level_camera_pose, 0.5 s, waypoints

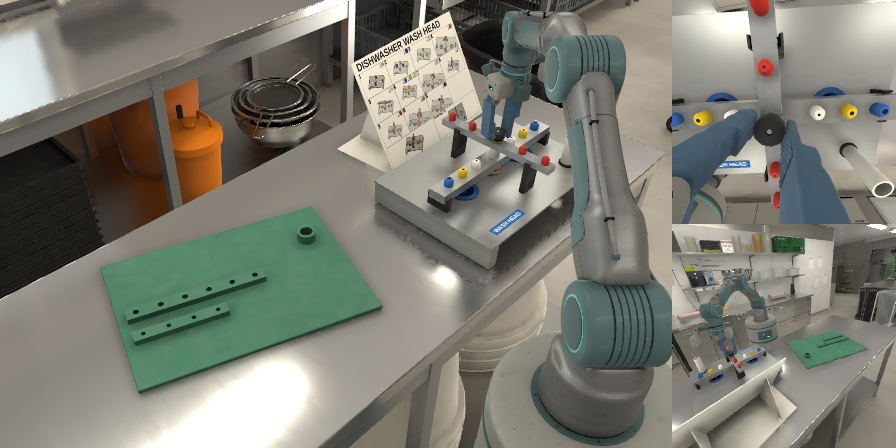R 395 864 1371, 0 100 0, 91 0 42, 34. Base. Camera 1041, 0 64 77, 100 -1 0
R599716593500600500591500542034 B500500500

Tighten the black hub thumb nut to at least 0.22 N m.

R599716593500600499591501542048
